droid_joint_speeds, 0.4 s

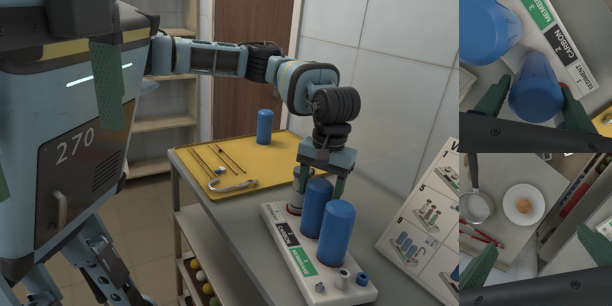R joints 15 134 31 119 140 -87 41, 320 -290 431, 0 0 -100, 0 100 0, 110. L joints 102 36 -90 91 -95 87 -54, 523 186 135, 0 1 -100, -94 33 0, 67. Torso joints 472. Base. Camera 500 -466 536, -25 86 -44, 95 30 4

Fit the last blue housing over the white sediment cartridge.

[0.00, 0.00, 0.00, 0.00, 0.00, 0.00, 0.00, 0.00, 0.04, 0.00, 0.02, 0.01, 0.03, 0.04, 0.00, 0.39, 0.000, 0.000, 0.000, 0.000]
